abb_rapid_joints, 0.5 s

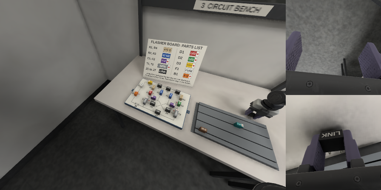R joints 62 111 -92 84 104 -64 -143, 189 -770 4, 0 0 -100, -92 -39 0, 32. L joints 116 62 -100 85 101 -104 64, 526 452 264, 0 0 -100, 64 -77 0, 94. Torso joints 229. Base. Head -25 52. Camera 228 -32 552, 56 -26 -79, -42 -91 0
T_ROB_R: MoveAbsJ [62.1,110.6,-91.6,84.0,103.5,-63.6,-142.7], vmax, fine, tool0;
T_ROB_R: g_MoveTo 31.9;
T_ROB_L: MoveAbsJ [116.3,61.9,-100.3,85.3,101.1,-103.8,63.5], vmax, fine, tool0;
T_ROB_L: g_MoveTo 94.0;
Set_torso [229.3];
Set_base [0.0,0.0,0.0];
Set_head [-24.9,51.9];

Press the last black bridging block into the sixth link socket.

T_ROB_R: MoveAbsJ [63.4,112.3,-88.2,85.1,102.4,-68.2,-142.7], vmax, fine, tool0;
T_ROB_R: g_MoveTo 0.1;
T_ROB_L: MoveAbsJ [116.4,61.9,-100.2,85.2,101.1,-103.9,63.4], vmax, fine, tool0;
Set_torso [228.4];
Set_base [0.1,0.0,0.0];
